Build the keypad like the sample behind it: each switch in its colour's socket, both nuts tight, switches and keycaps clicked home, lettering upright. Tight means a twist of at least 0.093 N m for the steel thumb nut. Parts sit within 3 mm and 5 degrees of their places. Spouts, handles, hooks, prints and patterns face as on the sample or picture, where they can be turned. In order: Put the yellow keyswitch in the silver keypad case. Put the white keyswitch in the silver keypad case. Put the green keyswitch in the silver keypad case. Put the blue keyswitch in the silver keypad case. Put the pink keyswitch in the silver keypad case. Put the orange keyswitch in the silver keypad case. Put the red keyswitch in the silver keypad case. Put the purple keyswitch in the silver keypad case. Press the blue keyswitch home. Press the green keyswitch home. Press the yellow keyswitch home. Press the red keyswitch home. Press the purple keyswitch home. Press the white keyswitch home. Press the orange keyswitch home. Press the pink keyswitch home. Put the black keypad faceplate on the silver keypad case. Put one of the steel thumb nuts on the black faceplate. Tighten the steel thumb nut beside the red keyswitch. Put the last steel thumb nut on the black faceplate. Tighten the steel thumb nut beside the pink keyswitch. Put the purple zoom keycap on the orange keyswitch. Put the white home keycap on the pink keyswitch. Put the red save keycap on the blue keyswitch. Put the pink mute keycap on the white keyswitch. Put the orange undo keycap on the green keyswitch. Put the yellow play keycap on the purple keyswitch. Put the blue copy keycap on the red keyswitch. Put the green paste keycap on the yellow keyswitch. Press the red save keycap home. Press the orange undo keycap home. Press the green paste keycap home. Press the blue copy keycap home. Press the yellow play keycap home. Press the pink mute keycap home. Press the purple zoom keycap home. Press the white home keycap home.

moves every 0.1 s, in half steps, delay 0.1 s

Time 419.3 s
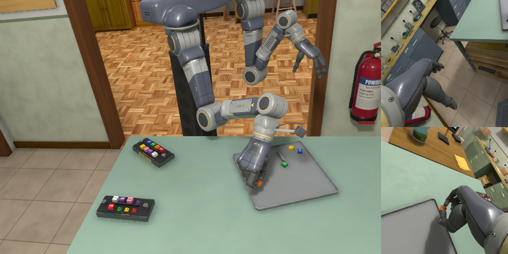C534 R516676430500600500439500421005t518532607i518559608m506545563r490542556l478541551e492663508 L602658569500600500427500569096t515512623i521394624m504394625r487393622l472396602e553673610

R371500497500482500500
R369498497500482500500
R370498499498482500500
R372500499498482502500
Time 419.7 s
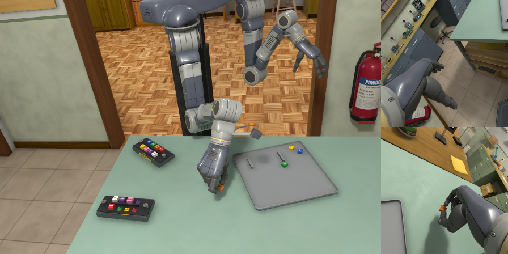C534 R490677429501600500449501414005t518532607i518559608m506545563r490542556l478541551e481668515 L602658569500600500427500569096t515512623i521394624m504394625r487393622l472396602e553673610

R371500497500482502500
R371498497500482500500
R369498497500482500500
R370498499500482502500
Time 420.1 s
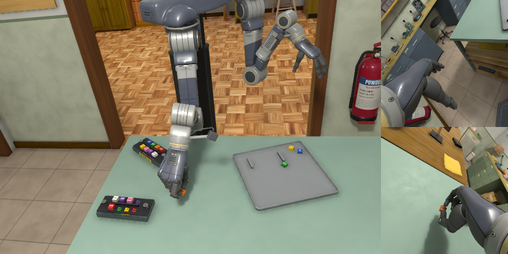C534 R461677428501600500462501408005t518532607i518559608m506545563r490542556l478541551e474668516 L602658569500600500427500569096t515512623i521394624m504394625r487393622l472396602e553673610

R372498499498482502500
R371500497498480500500
R376502498500482500500e446476474
R394512499500486502500
